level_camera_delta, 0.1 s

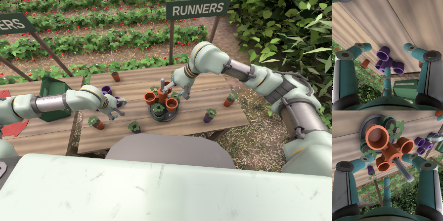R 33 471 394, -40 89 21, -79 -45 41, 73, tips 0 -44 147, 40 21 147, -40 20 147. L -277 585 354, 1 92 39, -1 39 -92, 81, tips 0 49 147, 42 -24 147, -42 -24 147. Base. Camera 715, 0 87 50, 100 0 0

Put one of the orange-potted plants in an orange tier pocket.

R539492492500511500509t500495500i504503500m497504500 L500500500500500500501t500500500i500500500m500500500 B500500500
